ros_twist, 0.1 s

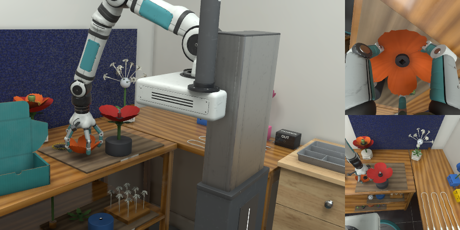R 578 48 63, 6 -10 -99, 89 -44 10, 111, tips 0 -69 146, 61 -19 147, 36 49 146, -36 49 146, -58 -19 146. Camera -601 1117 641, 55 -79 -26, -81 -58 6

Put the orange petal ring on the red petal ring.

twist: {linear: {x: 0.051, y: 0.102, z: 0.240}, angular: {x: 0.00, y: -0.01, z: 0.11}}
gripper: {position: 0.097}
thumb: {thumb_x: 0.000, thumb_y: 0.000, thumb_z: 0.000}
index: {index_x: 0.000, index_y: 0.000, index_z: 0.000}
middle: {middle_x: 0.000, middle_y: 0.000, middle_z: 0.000}
ring: {ring_x: 0.000, ring_y: 0.000, ring_z: 0.000}
little: {little_x: 0.000, little_y: 0.000, little_z: 0.000}
